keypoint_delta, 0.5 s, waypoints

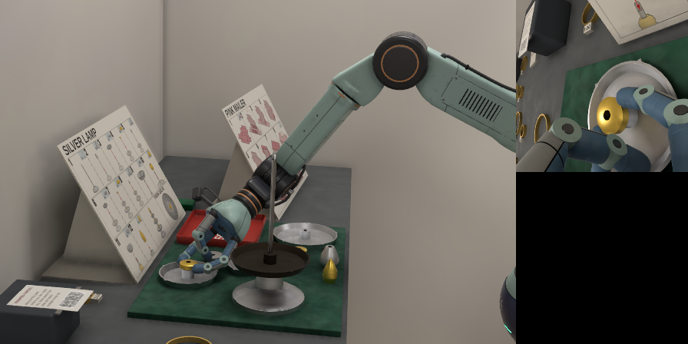R -113 550 1329, -65 50 -57, 37 87 33, 36, tips 0 28 102, 22 11 147, -22 12 146. Base. Camera 601, 1 27 96, 100 -4 0

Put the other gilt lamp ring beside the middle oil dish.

R500500500494486494507516505t500500499i511506498m488507499 B500500500
